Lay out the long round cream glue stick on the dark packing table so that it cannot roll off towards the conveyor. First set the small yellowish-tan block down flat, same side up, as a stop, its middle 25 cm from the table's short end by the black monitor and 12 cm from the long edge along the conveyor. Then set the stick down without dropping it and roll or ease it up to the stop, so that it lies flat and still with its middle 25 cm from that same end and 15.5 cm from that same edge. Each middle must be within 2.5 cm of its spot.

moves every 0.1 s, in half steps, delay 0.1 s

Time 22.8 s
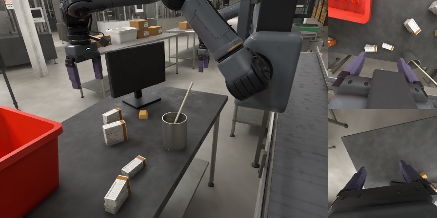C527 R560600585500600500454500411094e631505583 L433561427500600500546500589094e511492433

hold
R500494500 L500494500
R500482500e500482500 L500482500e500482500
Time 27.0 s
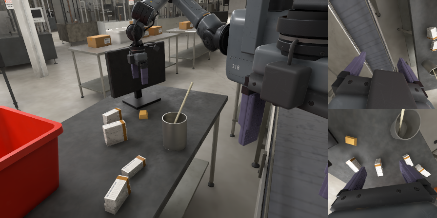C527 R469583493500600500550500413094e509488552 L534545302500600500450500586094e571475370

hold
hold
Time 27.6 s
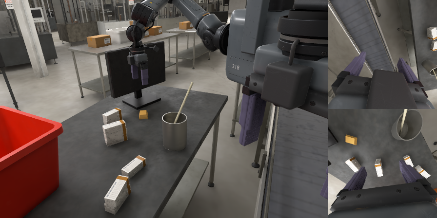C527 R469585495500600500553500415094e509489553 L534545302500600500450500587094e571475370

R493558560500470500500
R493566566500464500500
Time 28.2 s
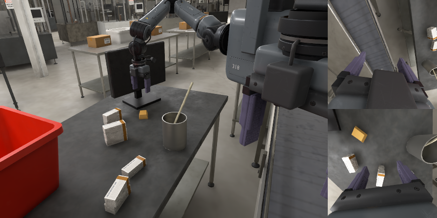C527 R467605515500600499580500440080e511502565 L534545302500600500450500586094e571475370

R493568570501462502500
R493570570501462502500
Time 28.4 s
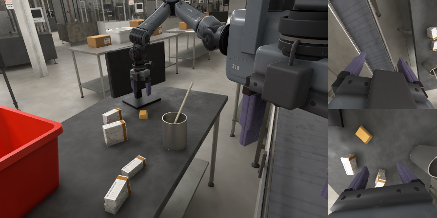C527 R467613523501600499588499453080e512504567 L534545302500600500450500586094e571476370

R493570570501462502500
R492570569501464502500
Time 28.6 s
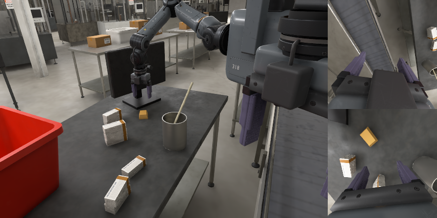C527 R466621531500600499594500466080e512507569 L534545302500600500450500586094e571476370

R492568569500464500500
R494570568500464500500e485526500
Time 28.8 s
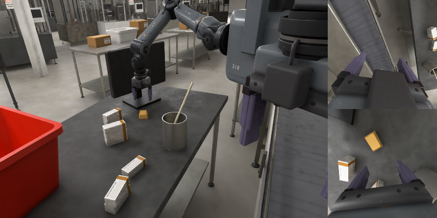C527 R465629538500600500598500479080e512509569 L534545302500600500450500586094e571476370

R495570559501468502500
R495566545501474502500
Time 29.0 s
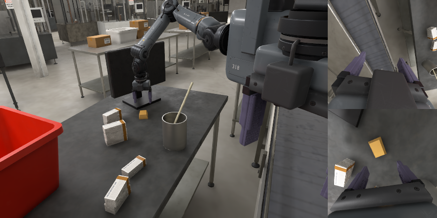C527 R465637546501600499600499493080e510513570 L534545302500600500450500586094e571475370

R497560529501484502500
R498550516501492502500
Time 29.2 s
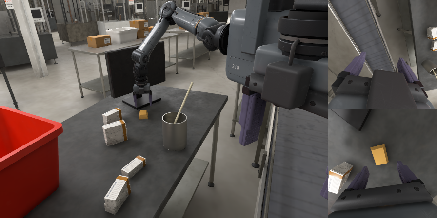C527 R464645551500600500600500504080e509517570 L534545302500600500450500586094e571475370

R499534507500496500500
R499520503
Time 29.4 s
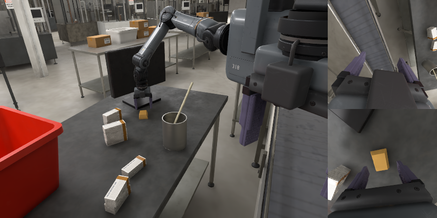C527 R464650553500600500600500507080e508522572 L534545302500600500450500586094e571475370

R500510500
hold
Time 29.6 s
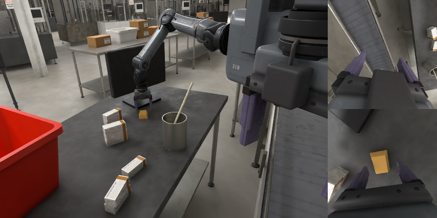C527 R464653554500600500600500508080e508525572 L534545302500600500450500586094e571475370

hold
hold
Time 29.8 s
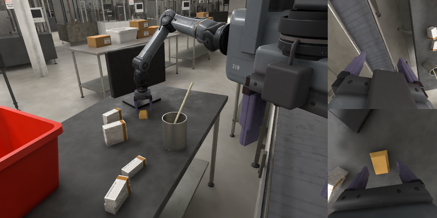C527 R464653554500600500600500508080e508526572 L534545302500600500450500586094e571475370

R496504500
R493510499
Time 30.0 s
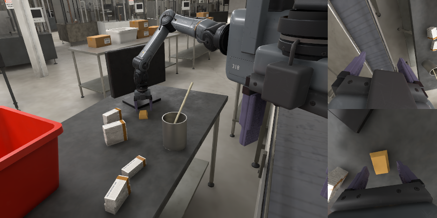C527 R464653554500600500600500508080e508526572 L534545302500600500450500586094e571475370

R495516498
R495520498
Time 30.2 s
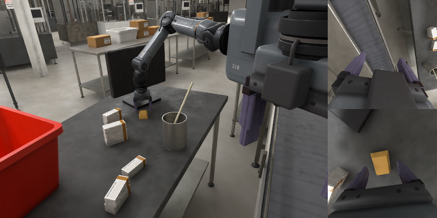C527 R463655553500600500600500508080e508528573 L534545302500600500450500586094e571475370

R498524501
R500524500503500501460
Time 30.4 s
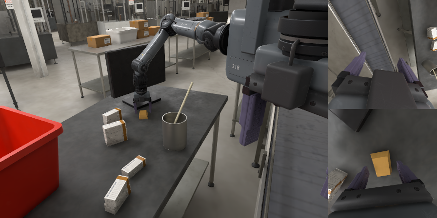C527 R463657553500600500600500508080e509531573 L534545302500600500450500586094e571475370

R500520500502500499460
R500514500500500500460
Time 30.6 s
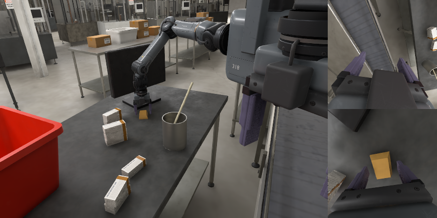C527 R463660553500600501600500508080e509534574 L534545302500600500450500586094e571475370

hold
R500502500500500500460
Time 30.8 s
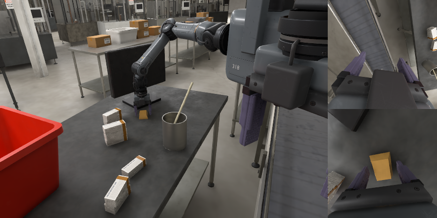C527 R463661553500600500600500508070e509537574 L534545302500600500450500586094e571475370

R500502500500500500460
R500500500500500500460
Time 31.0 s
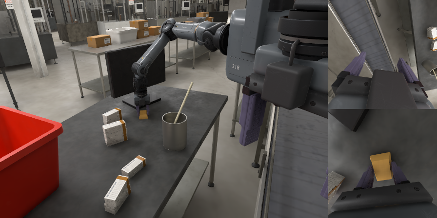C527 R463661553500600500600500508050e510537574 L534545302500600500450500586094e571475370

R500500500500500500490
R500500500500500500490
R500500500500500500490
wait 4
R500494500
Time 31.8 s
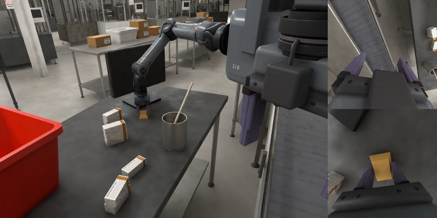C527 R463661553500600500600500508050e510537574 L534545302500600500450500586094e571475370

R505484502
R516468506500502500500
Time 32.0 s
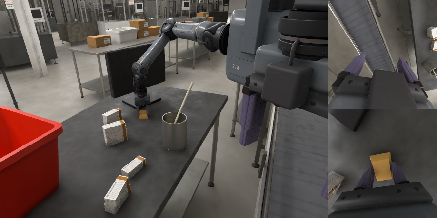C527 R463661553500600500600500508050e509536574 L534545302500600500450500586094e571475370

R531456511500506500500
R555454518500510500500
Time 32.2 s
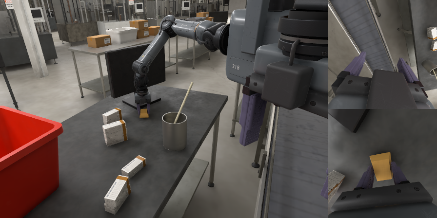C527 R465657554500600501600500507050e508530573 L534545302500600500450500586094e571475370

R578460525500514500500
R591474531498516501500
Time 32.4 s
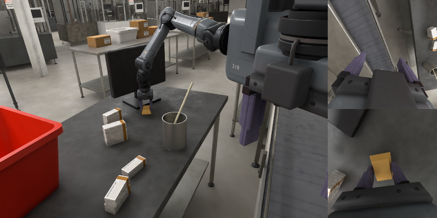C527 R470652556500600501600500504050e509520571 L534545302500600500450500586094e571475370

R599488534497516499500
R604496534499516498500
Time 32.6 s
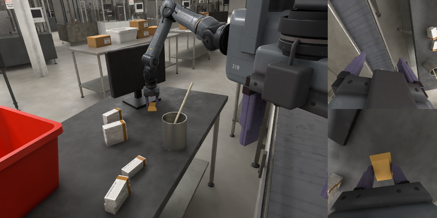C527 R480649559499600501600501497050e511511570 L534545302500600500450500586094e571475370

R602498535500516500500
R603500532500516500500e508478494
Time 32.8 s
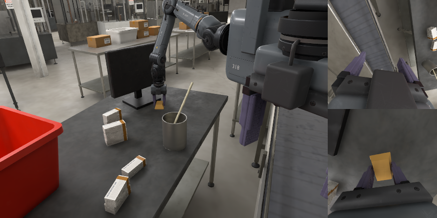C527 R492649563500600500600500491050e513507569 L534545302500600500450500586094e571475370

R604500534500516500500
R604500534499516498500
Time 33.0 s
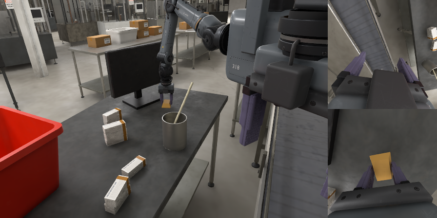C527 R503649566500600500599500485050e514504569 L534545302500600500450500586094e571475370

R604500534499516498500
R604500534500516500500
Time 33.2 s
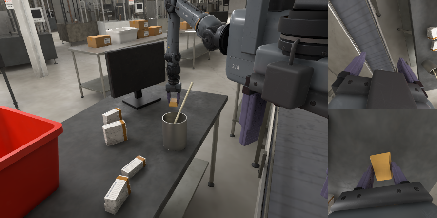C527 R515649570500600500598500479050e515503569 L534545302500600500450500586094e571475370

R604500534500516500500
R604502534500518500500
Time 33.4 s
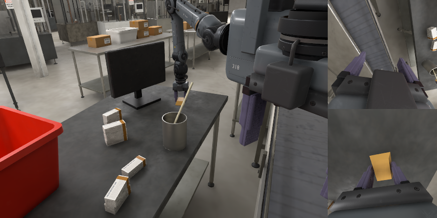C527 R526649573500600500596500473050e516504570 L534545302500600500450500586094e571475370

R601506533500516500500
R597516533500516500500
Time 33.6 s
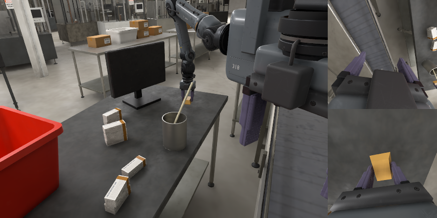C527 R537649577500600500594500466050e517507572 L534545302500600500450500586094e571475370

R587528530502516499500
R569538523502512499500
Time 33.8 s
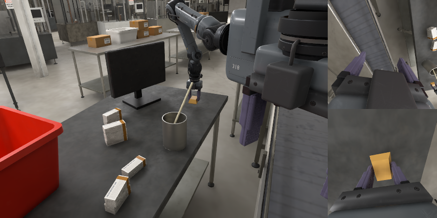C527 R548651581500600500592500460050e517512574 L534545302500600500450500586094e571475370

R548542515500508500500
R527536508500506500500
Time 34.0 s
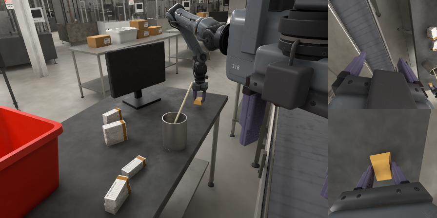C527 R556655583500600500590500456050e518521577 L534545302500600500450500586094e571475370

R512526503
R503516501
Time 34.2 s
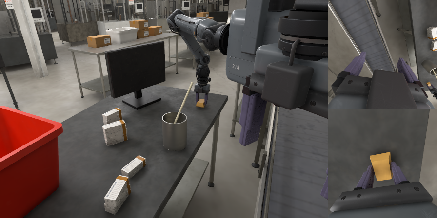C527 R560659584500600500589500454050e518527579 L534545302500600500450500586094e571475370

R500508500500500500530
hold
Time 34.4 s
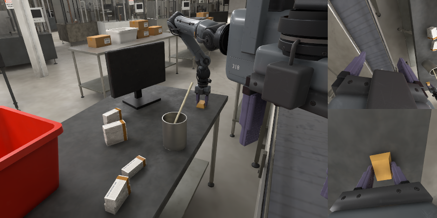C527 R560661584500600500589500454050e518529579 L534545302500600500450500586094e571475370

hold
hold
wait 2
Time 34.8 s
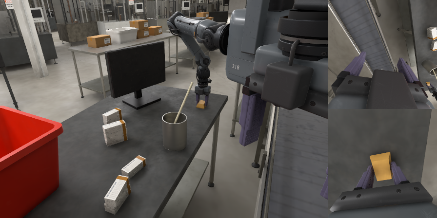C527 R560661584500600500588500453050e518529579 L534545302500600500450500586094e571475370

hold
R500502500
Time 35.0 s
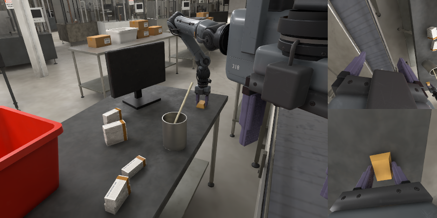C527 R560661584500600500589500453059e518529579 L534545302500600500450500586094e571475370

hold
hold
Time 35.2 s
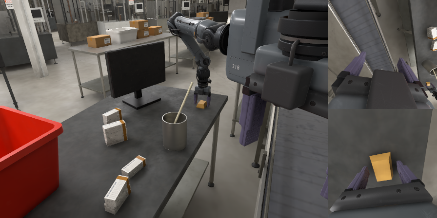C527 R560661584500600500589500453080e518529579 L534545302500600500450500586094e571475370

R500500500
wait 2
R500490500
R499476498
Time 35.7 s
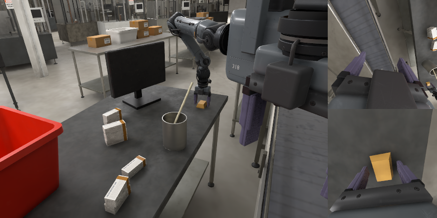C527 R560661584500600500589500454080e518529579 L534545302500600500450500586094e571475370

R494458496501502497500
R487444490502504495500
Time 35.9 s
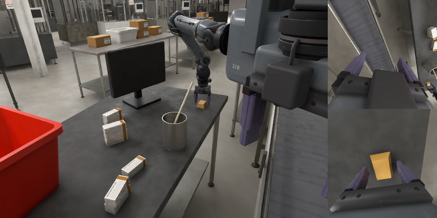C527 R560659584500600500589500454080e518527579 L534545302500600500450500586094e571475370

R471438478504506490500
R459438465506510482470
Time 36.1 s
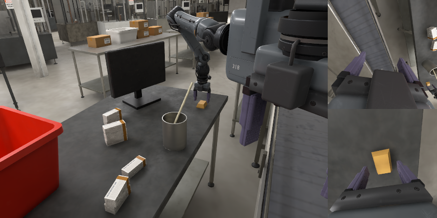C527 R559653583502600501588499452080e518519577 L534545302500600500450500586094e571475370

R445444454506514478500
R438450446508516473500
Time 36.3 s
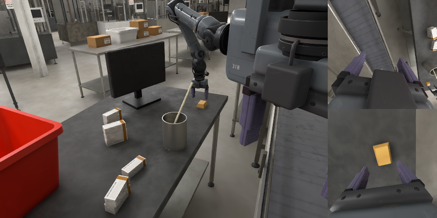C527 R554646580508600503586495449080e517508572 L534545302500600500450500586094e571475370

R434452443509516470500
R433452444510516472500
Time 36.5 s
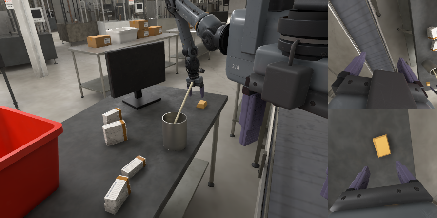C527 R548640574518598505582488444067e516498566 L534545302500600500450500586094e571475370

R433452446510516472500
R434454443510518472500e473480457
